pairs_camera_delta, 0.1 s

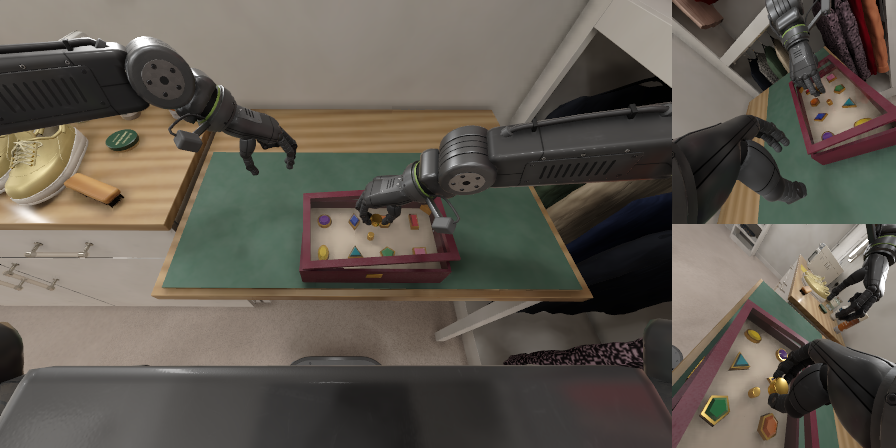R 80 -10 499, 2 48 88, -97 -22 14, 17, tips 13 23 104, 21 52 106, 6 54 105, -8 36 47, -18 35 43. L -119 -108 468, 0 53 84, -94 29 -18, 50, tips 13 -8 105, 20 -70 106, 5 -71 105, -8 -34 55, -18 -33 50. Base. Head 0 57. Camera 539, 0 -54 -84

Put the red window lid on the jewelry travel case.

R: position x=+0 y=+2 z=+2 rotation rx=+0.9 ry=+1.5 rz=+1.4 grip=-15 thumb thumb_x=+1 thumb_y=+12 thumb_z=-3 index index_x=-1 index_y=-7 index_z=-2 middle middle_x=+0 middle_y=-6 middle_z=-2 ring ring_x=+0 ring_y=-1 ring_z=+0 little little_x=+0 little_y=-1 little_z=+1 | L: position x=+0 y=+0 z=+0 grip=+1 thumb thumb_x=+0 thumb_y=+0 thumb_z=+0 index index_x=+0 index_y=+0 index_z=+0 middle middle_x=+0 middle_y=+0 middle_z=+0 ring ring_x=+0 ring_y=+0 ring_z=+0 little little_x=+0 little_y=+0 little_z=-1 | base forward=+0 left=+0 turn_left=+0.0
